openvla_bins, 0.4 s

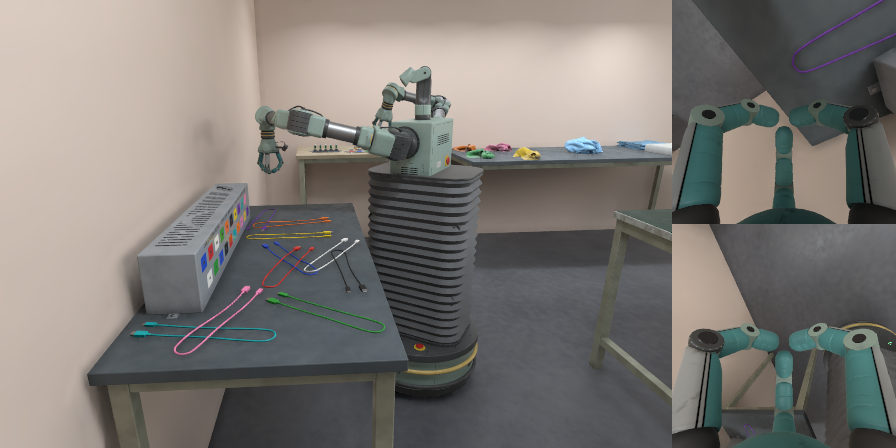R 233 -488 2276, -22 80 55, 58 56 -59, 13, tips 0 -14 133, 12 7 133, -12 7 133. L -287 -222 1822, 2 95 30, -2 30 -95, 12, tips 0 14 133, 12 -7 132, -12 -7 132. Base. Camera 487, -2 -95 -30

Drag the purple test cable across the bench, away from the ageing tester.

128 128 128 128 128 128 24 128 128 128 128 128 128 128 128 128 118 180 145 128 128 128 23 128 128 128 128 128 128 128 128 128 128 128 128
